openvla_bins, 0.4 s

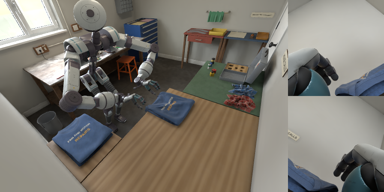R -16 75 1152, 77 61 -17, 28 -57 -78, 67, tips 21 15 153, 30 102 154, 6 102 155. L 114 -49 1285, 69 69 -23, -26 53 81, 67, tips 21 -14 153, 30 -102 155, 5 -102 155. Base. Camera 797, -8 -77 -63

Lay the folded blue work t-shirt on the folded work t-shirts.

143 140 125 118 137 118 158 128 126 128 128 130 128 128 130 128 144 142 125 117 134 118 160 128 131 128 128 126 128 128 126 128 128 128 128
